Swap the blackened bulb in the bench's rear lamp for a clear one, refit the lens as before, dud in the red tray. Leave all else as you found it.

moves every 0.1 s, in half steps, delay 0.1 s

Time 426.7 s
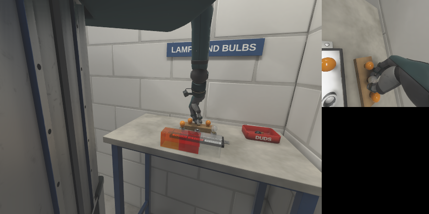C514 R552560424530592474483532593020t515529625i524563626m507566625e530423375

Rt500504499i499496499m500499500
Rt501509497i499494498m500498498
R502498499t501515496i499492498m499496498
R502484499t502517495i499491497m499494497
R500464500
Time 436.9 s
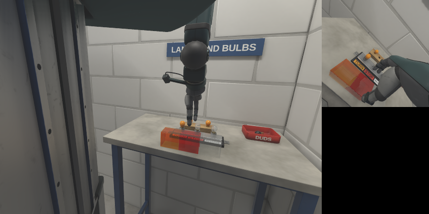C514 R532543377500599489535510593075t515502624i524591625m506592625e532401369

R499520493503498498500
R498542488508498494500
R497562490511498494500
R497572492511498494500
R499564496509500495500
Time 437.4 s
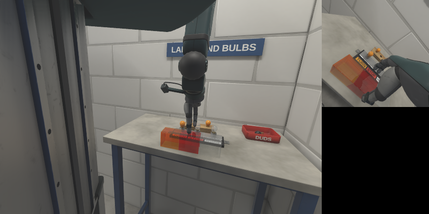C514 R531551375503600493534505594075t515502624i524591625m506592625e533412372

R500548497506500498500
R499526498
hold
hold
hold
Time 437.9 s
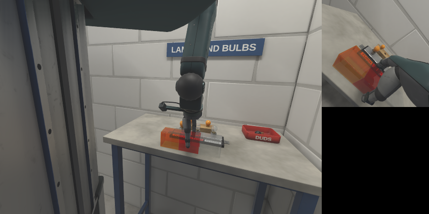C514 R531562375505600498534500594075t515502624i524591625m506592625e534426374

hold
hold
R502498499
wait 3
Rt500506500i500495500m500495500
hold
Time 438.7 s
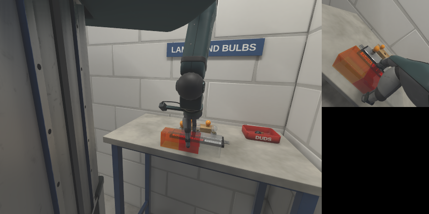C514 R531562375506600498534500594075t515502624i524591625m506591625e534425374

Rt500506500i500495500m500495500
Rt500505500i500495500m500495500
Rt500505500i500495500m500495500
Rt500505500i500495500m500495500
Rt500504500i500495500m500495500
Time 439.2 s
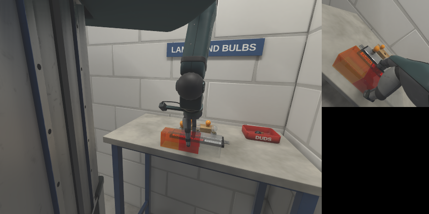C514 R531562375506600498534500594057t515511624i524583625m506583625e534425374

Rt500499500i500499500m500495500
Rt500505500i500498500m500498500
Rt501517499i499493500m500495499
Rt502527496i499488499m500491498
Rt502527495i499487498m500489497
R500490500t502527495i499485498m500486497
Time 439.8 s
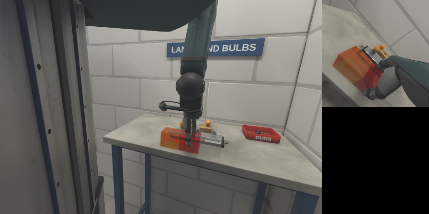C514 R531562375506600498534500594052t515514625i524581626m506581625e534425374

R502472499501502502500
R504450505t502527494
R508428517501502502500
R515420532501502502500
R522422547
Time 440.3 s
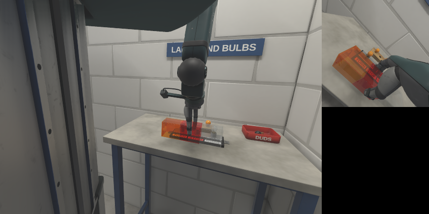C514 R532550377505600498535500594052t515514624i524580626m506580625e533415373

R531440562
R540468576500502500500
R544494580
R543514576
R531536555
